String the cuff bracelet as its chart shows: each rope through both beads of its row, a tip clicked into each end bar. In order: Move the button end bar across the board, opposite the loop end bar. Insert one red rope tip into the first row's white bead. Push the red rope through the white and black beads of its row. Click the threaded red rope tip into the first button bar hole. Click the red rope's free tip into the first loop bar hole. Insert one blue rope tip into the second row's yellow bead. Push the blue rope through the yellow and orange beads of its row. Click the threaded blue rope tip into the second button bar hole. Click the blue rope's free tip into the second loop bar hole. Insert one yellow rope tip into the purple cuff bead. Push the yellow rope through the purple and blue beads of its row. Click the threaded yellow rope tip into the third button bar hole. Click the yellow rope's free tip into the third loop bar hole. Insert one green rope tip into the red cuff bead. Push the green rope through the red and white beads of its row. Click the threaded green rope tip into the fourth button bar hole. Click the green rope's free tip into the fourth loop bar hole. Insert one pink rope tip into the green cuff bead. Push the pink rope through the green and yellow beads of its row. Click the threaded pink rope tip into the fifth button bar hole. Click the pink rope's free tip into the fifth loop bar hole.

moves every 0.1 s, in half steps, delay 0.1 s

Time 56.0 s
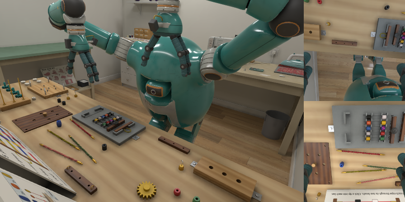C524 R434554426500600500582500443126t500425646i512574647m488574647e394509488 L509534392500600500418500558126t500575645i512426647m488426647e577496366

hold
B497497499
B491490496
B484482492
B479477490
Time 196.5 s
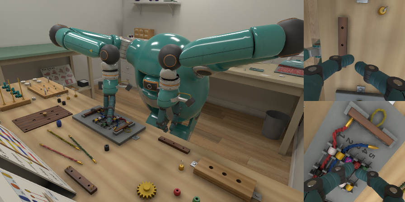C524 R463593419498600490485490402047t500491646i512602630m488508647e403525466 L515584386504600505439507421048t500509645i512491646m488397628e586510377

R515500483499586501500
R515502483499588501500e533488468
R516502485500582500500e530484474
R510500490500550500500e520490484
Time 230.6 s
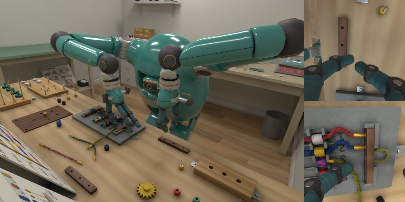C524 R469599413511599491579485441084t500491644i512602630m488582643e403531463 L515584386504600505439506421048t500509645i512491646m488397628e586510377

R495502518
R492502515
R491500514
R496486507
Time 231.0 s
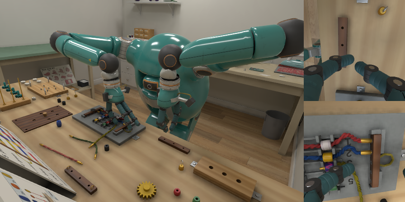C524 R468599416511599491579485441083t500492643i512602630m488582643e401531466 L515584386504600505439506421048t500509645i512491646m488397628e586510377

R500474500
R497474494
R493482493
hold
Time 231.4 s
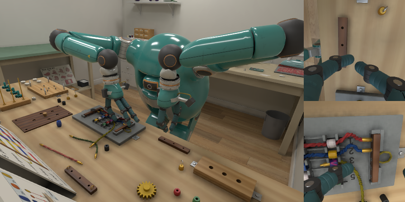C524 R468595416511599491579485441085t500490644i512602630m488582643e401529466 L515584386504600505439506421048t500509645i512491646m488397628e586510377

hold
hold
hold
hold
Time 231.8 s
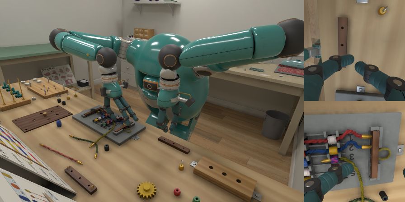C524 R467594416511599491579485441085t500490644i512602630m488582643e401529466 L515584386504600505439506421048t500509645i512491646m488397628e586510377

hold
hold
hold
hold
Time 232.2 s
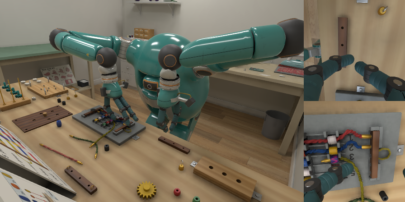C524 R467594416511599491579486441085t500490644i512602630m488582643e401529466 L515584386504600505439506421048t500509645i512491646m488397628e586510377

hold
hold
hold
hold
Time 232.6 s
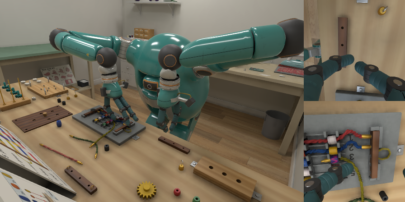C524 R467594416511599491579486441085t500490644i512602630m488582643e401529466 L515584386504600505439506421048t500509645i512491646m488397628e586510377

hold
hold
hold
R503504486501502501500
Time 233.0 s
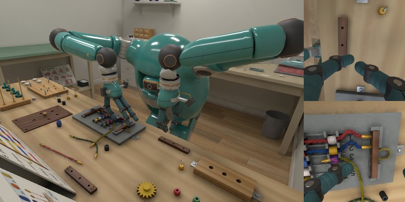C524 R467594416511599491579486441085t500490644i512602630m488582643e401529466 L515584386504600505439506421048t500509645i512491646m488397628e586510377

R507508472
R508512479
R502516493
R500518500
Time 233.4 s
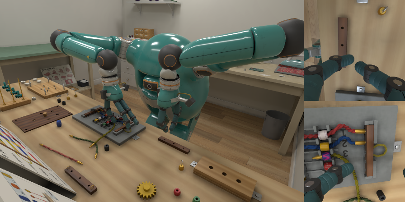C524 R468596412511599492579487440085t500490644i512602630m488582643e403531463 L515584386504600505439506421048t500509645i512491646m488397628e586510377

R500518503
R500512508
R499504517
R498502524501500499500
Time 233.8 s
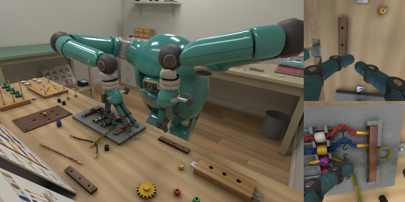C524 R468599413511599491579486440084t500491644i512602630m488582643e403532464 L515584386504600505439506421048t500509645i512491646m488397628e586510377

R496498523
R500486511e498482507
R496476504t500501498e497480508
R473476515t500501499e481484529
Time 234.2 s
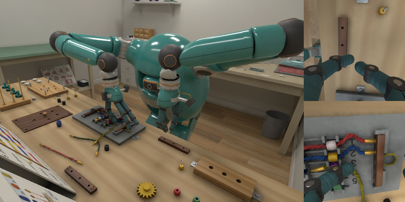C524 R468597417511599492579486440085t500491644i512602630m488582643e401529466 L515584386504600505439506421048t500509645i512491646m488397628e586509377

R451484530t500499500
R461488523t500499501
Rt500499501
Rt500499501
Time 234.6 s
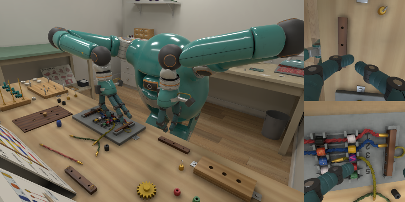C524 R460594421511599492579486440084t500491643i512602630m488582643e396528473 L515584386504600505439506421048t500509645i512491646m488397628e586510377

hold
hold
R499500501
hold
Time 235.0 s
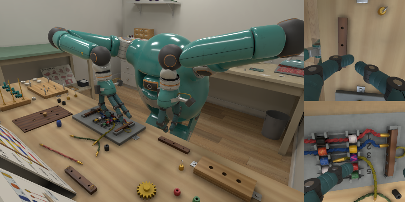C524 R460594421511599492579486440085t500490644i512602630m488582643e396528473 L515584386504600505439506421048t500509645i512491646m488397628e586510377

hold
hold
hold
hold
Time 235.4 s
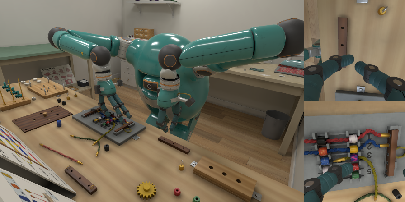C524 R460594421511599492579486440085t500490644i512602630m488582643e396528473 L515584386504600505439506421048t500509645i512491646m488397628e586510377

hold
hold
hold
hold
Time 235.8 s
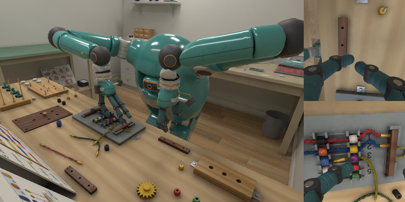C524 R460594421511599492579486440085t500490644i512602630m488582643e396528473 L515584386504600505439506421048t500509645i512491646m488397628e586510377

hold
hold
hold
hold
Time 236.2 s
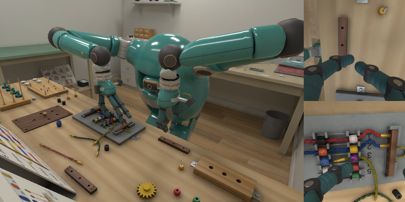C524 R460594421511599492579486440085t500490644i512602630m488582643e396528473 L515584386504600505439506421048t500509645i512491646m488397628e586510377

R484504504
R469510508497500500500
R476514506
R491516503500500500500
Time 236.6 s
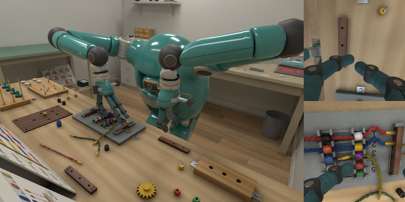C524 R456595422511599491579486440085t500490644i512602630m488582643e394529477 L515584386504600505439506421048t500509645i512491646m488397628e586510377

R501520499
R503520500
R503512503
R504504507t500501498
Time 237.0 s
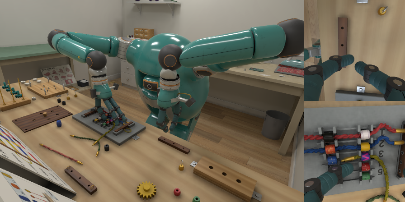C524 R456599422511599491579486440084t500491643i512602630m488582643e394531476 L515584386504600505439506421048t500509645i512491646m488397628e586510377

Rt500502496
R501500501t500501496
R503492497t500501497
R509484497t500498502
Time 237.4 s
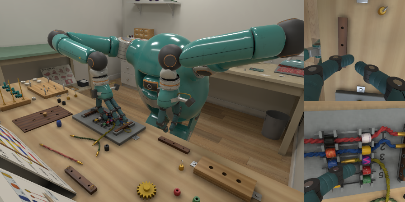C524 R457599423511599491579486440082t500494639i512602630m488582643e394531476 L515584386504600505439506421048t500509645i512491646m488397628e586510377

R514488500t500497504
R517496503t500497505
R511508503t500498503
R504514502
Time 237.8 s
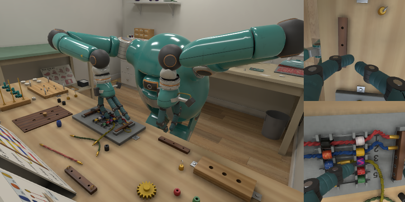C524 R460597423511599491579486440085t500490643i512602630m488582643e395531475 L515584386504600505439506421048t500509645i512491646m488397628e586510377

R496512504
R490506507t500501499
R488504508t500502496
R488502508
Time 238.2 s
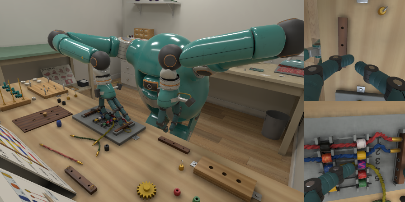C524 R459599424511599491579486440082t500493642i512602630m488582643e394532476 L515584386504600505439506421048t500509645i512491646m488397628e586510377

R494490503t500501496
R503480497t500498502e503480500
R510486493t500497504e507484490
R514500489t500497505
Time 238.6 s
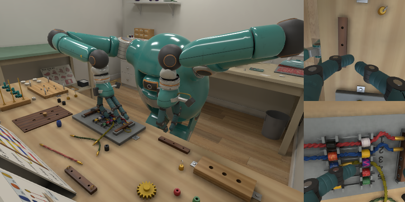C524 R458597424511599491579486440082t500493640i512602630m488582643e394529476 L515584386504600505439506421048t500509645i512491646m488397628e586510377

R509512492t500497503
R503516497
R496514504t500499501
R491506508t500501500
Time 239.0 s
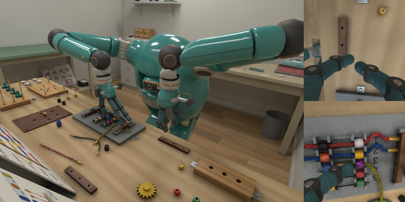C524 R460599423511599491579486440085t500490643i512602630m488582643e395531475 L515584386504600505439506421048t500509645i512491646m488397628e586510377

R490506510t500502498
R488502508t500502496
R494490505t500500497
R501480499t500499498
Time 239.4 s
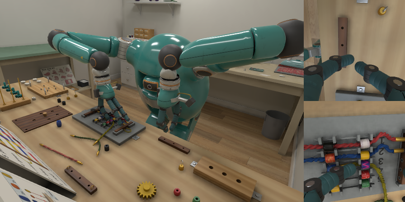C524 R458599425511599491579486440081t500494640i512602630m488582643e394531477 L515584386504600505439506421048t500509645i512491646m488397628e586510377

R510486493t500497502
R514500489t500497504
R510512490t500497504
R503518497t500498503
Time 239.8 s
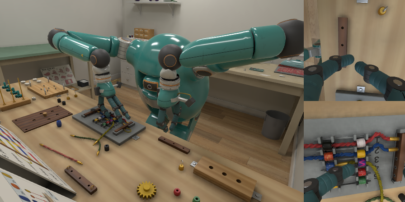C524 R460598423511599491579486440084t500491642i512602630m488582643e395530474 L515584386504600505439506421048t500509645i512491646m488397628e586510377

R496512504
R491506508
R490506510t500499501
R488502508t500499500
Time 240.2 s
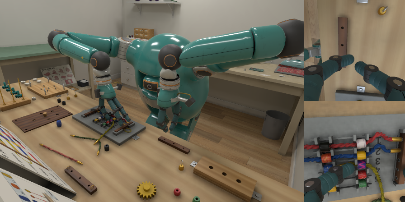C524 R459599424511599491579486440082t500493642i512602630m488582643e394531476 L515584386504600505439506421048t500509645i512491646m488397628e586510377

R493486504t500499499
R500472500t500499497
R503472492t500499499
R502484484t500499502
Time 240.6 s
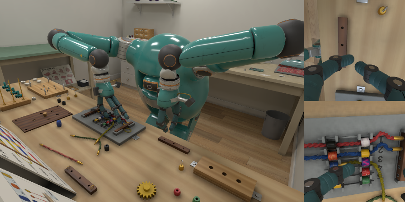C524 R458596424511599491579486440083t500492640i512602630m488582643e394529477 L515584386504600505439506421048t500509645i512491646m488397628e586510377

R502492487t500498503
Rt500498503
hold
hold
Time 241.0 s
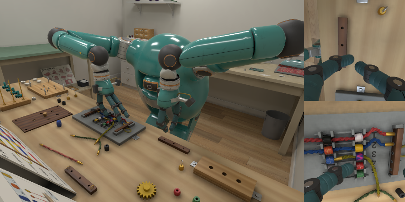C524 R458594422511599491579486440085t500490644i512602630m488582643e395529476 L515584386504600505439506421048t500509645i512491646m488397628e586510377

hold
Rt500501500
hold
hold
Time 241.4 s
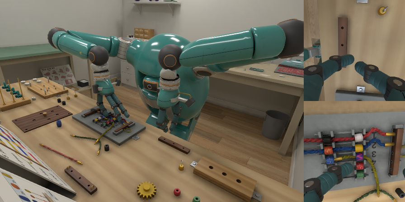C524 R458594422511599491579486440085t500490644i512602630m488582643e395529476 L515584386504600505439506421048t500509645i512491646m488397628e586510377

hold
hold
R507512504
R511522506e503502494
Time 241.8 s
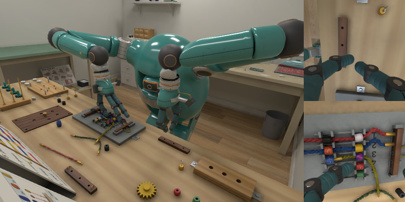C524 R458594422511599491579486440085t500490644i512602630m488582643e395529475 L515584386504600505439506421048t500509645i512491646m488397628e586510377

R508524506
R501520501
R496514504
R491504505
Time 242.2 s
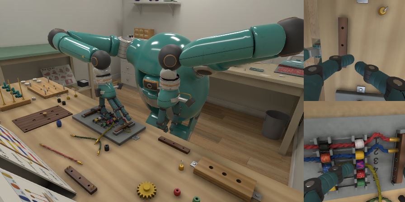C524 R460599423511599491579486440084t500491644i512602630m488582643e395530475 L515584386504600505439507421048t500509645i512491646m488397628e586509377

R490502510t500499500
R490500510
R494490503
R501482499t500499499
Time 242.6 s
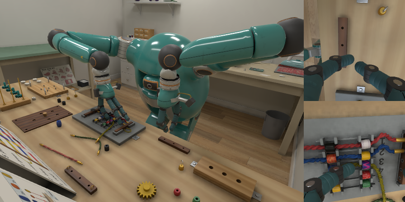C524 R458599425511599491579486440083t500492643i512602630m488582643e394530477 L515584386504600505439506421048t500509645i512491646m488397628e586509377

R509486492
R514500489t500499500
R512512492t500499501
R503516497
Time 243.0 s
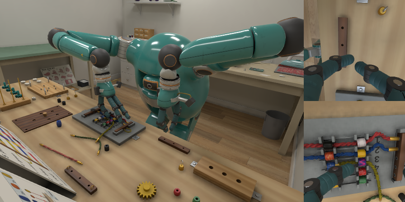C524 R460597423511599491579486440084t500491642i512602630m488582643e395530475 L515584386504600505439506421048t500509645i512491646m488397628e586509377

R496510504t500499501
R490504507
R488502508t500499501
R490500507
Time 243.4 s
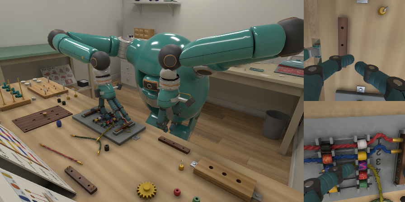C524 R459599424511599491579486440084t500491643i512602630m488582643e394531476 L515584386504600505439506421048t500509645i512491646m488397628e586509377

R496490504t500499501
R503482500t500500499
R510486493
R514500489t500500499
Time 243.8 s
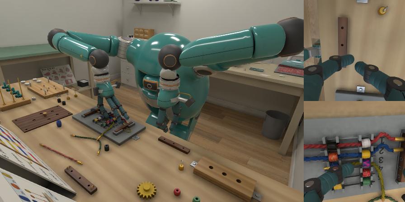C524 R458597425511599491579486440084t500491643i512602630m488582643e394530476 L515584386504600505439506421048t500509645i512491646m488397628e586509377

R509512492t500499501
R501516499
R496512504
R493504507
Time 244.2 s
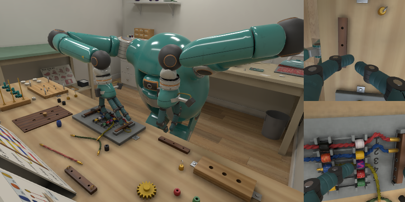C524 R460599423511599491579486440084t500491643i512602630m488582643e395531475 L515584386504600505439506421048t500509645i512491646m488397628e586509377

R490502507t500499501
R490500507
R494490503
R501482499t500499500
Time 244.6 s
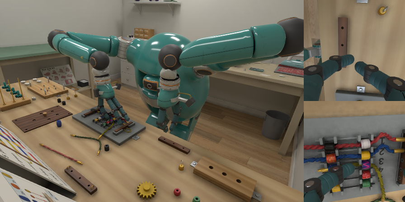C524 R458599425511599491579486440083t500492643i512602630m488582643e394531477 L515584386504600505439506421048t500509645i512491646m488397628e586509377

R510488493e507486490
R514500489
R510510493
R503514497t500499501
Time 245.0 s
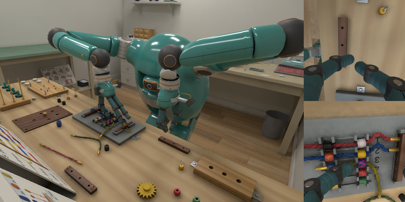C524 R460597423511599491579486440084t500491643i512602630m488582643e395530475 L515584386504600505439506421048t500509645i512491646m488397628e586510377

R496512504
R490506507
R488502508
R490500507
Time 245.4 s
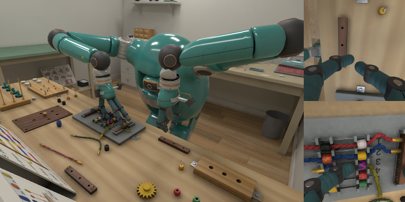C524 R459599424511599491579486440083t500492643i512602630m488582643e394531476 L515584386504600505439506421048t500509645i512491646m488397628e586510377

R496490504
R501482499t500499500
R510486493t500500499
R514500489
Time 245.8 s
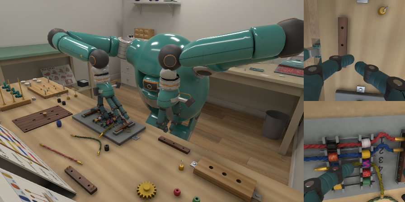C524 R458597424511599491579486440084t500491643i512602630m488582643e394529476 L515584386504600505439506421048t500509645i512491646m488397628e586510377

R509512492t500499500
R503516497t500499501
R496510504
R491506508
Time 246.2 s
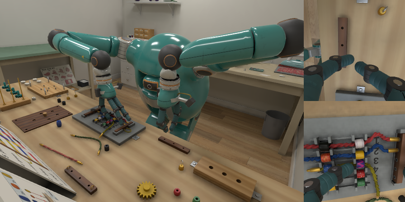C524 R460599423511599491579486440085t500490643i512602630m488582643e395531475 L515584386504600505439506421048t500509645i512491646m488397628e586510377

R488502508
R490498507
R496486504
R499474501t500500499
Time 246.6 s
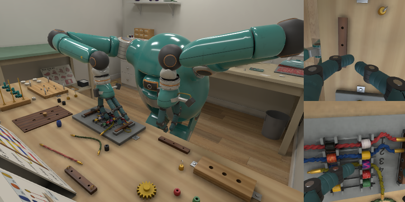C524 R458599425511599491579486440084t500491643i512602630m488582643e394530477 L515584386504600505439506421048t500509645i512491646m488397628e586510377

R484470504t500500499
R469474510t500499500
R476484509t500499501
R491494503
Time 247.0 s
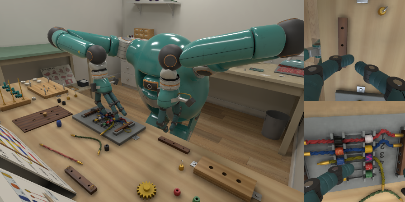C524 R454593426511599491579486440084t500491643i512602630m488582643e392528482 L515584386504600505439506421048t500509645i512491646m488397628e586510377

hold
hold
R526510487e514500471
R546520476e526504446
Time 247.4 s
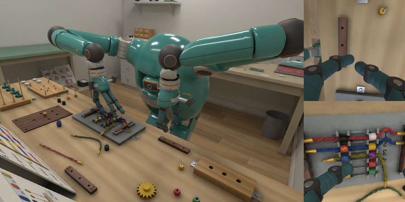C524 R454593426511599491579486440085t500490643i512602630m488582643e393528480 L515584386504600505439506421048t500509645i512491646m488397628e586509377

R536522483e520506460
R513520496
R500516500500500500500
R499518501
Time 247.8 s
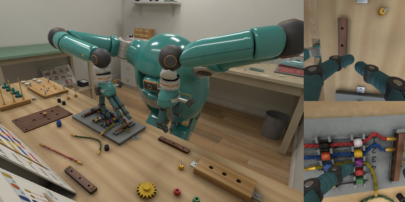C524 R460597423511599492579486440085t500490643i512602630m488582643e395530474 L515584386504600505439506421048t500509645i512491646m488397628e586510377

R496512501
R493504507
R490502510
R488500508
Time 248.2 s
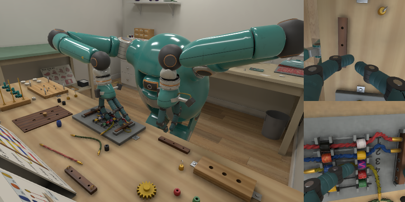C524 R459599424511599492579486440084t500491643i512602630m488582643e394530476 L515584386504600505439506421048t500509645i512491646m488397628e586510377

R494486503
R499474501t500499500
R484468504
R469472510
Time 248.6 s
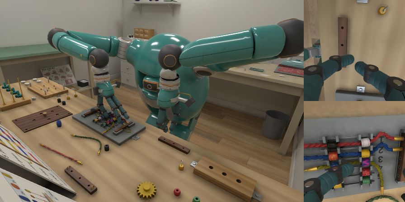C524 R457596425511599492579486440085t500491643i512602630m488582643e393528478 L515584386504600505439506421048t500509645i512491646m488397628e586510377

R476484509t500500501
hold
R500500500
hold
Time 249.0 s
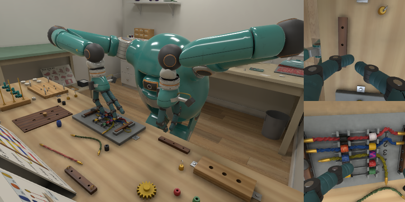C524 R453593426511599492579486440085t500490644i512602630m488582643e392527482 L515584386504600505439506421048t500509645i512491646m488397628e586510377

hold
hold
hold
hold
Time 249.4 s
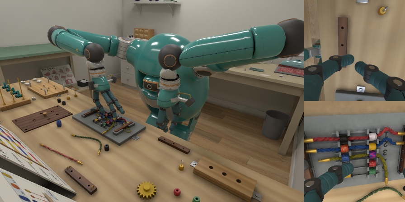C524 R453593426511599492579486440085t500490644i512602630m488582643e392527482 L515584386504600505439506421048t500509645i512491646m488397628e586510377

hold
hold
hold
hold
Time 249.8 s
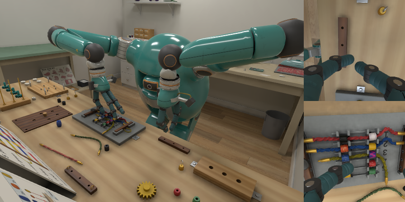C524 R453593426511599492579486440085t500490644i512602630m488582643e392527482 L515584386504600505439506421048t500509645i512491646m488397628e586510377

hold
hold
hold
hold
